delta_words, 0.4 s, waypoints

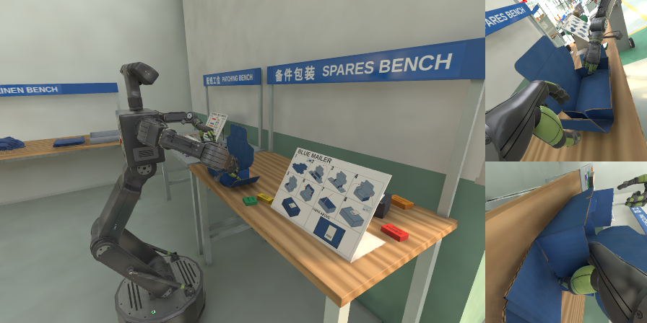R -38 516 1265, 54 76 36, -51 -4 86, 0, tips 16 41 124, 22 53 125, 6 53 125, -10 43 56, -22 42 50. L -236 360 1522, 21 96 -17, -80 27 53, 62, tips 15 -8 124, 24 -86 126, 7 -85 126, -10 -40 66, -21 -39 60. Base. Camera 543, -1 31 95, 100 3 0

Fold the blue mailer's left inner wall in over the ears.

R right 1 down 6 near 2 tipaway 0 open 1t508534481i498487494m499484491r500499500l501499501 L left 4 down 11 away 52 tipnear 5 cw 17 tipright 5 open 1t500500500i500500500m500500500r500500500l500500500 B500500500
